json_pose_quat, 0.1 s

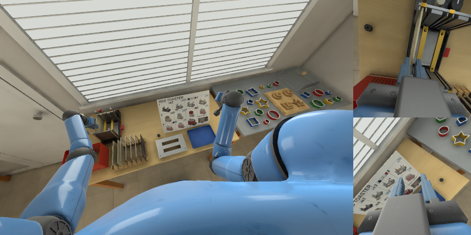R 510 -421 371, 62 -29 -73, -59 -78 -19, 40. L 678 441 158, 26 0 -97, -1 -100 0, 14. Base. Camera 99 -19 914, 54 -15 -83, -27 -96 0
{"right": {"position": [0.510, -0.421, 0.371], "rotation": [0.031, 0.870, -0.327, 0.367], "gripper": 0.040}, "left": {"position": [0.678, 0.441, 0.158], "rotation": [0.001, 0.992, -0.003, 0.130], "gripper": 0.014}, "base": [0.000, 0.000, 0.000]}

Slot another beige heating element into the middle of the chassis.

{"left": {"position": [0.662, 0.427, 0.186], "rotation": [0.002, 0.992, -0.002, 0.129]}}
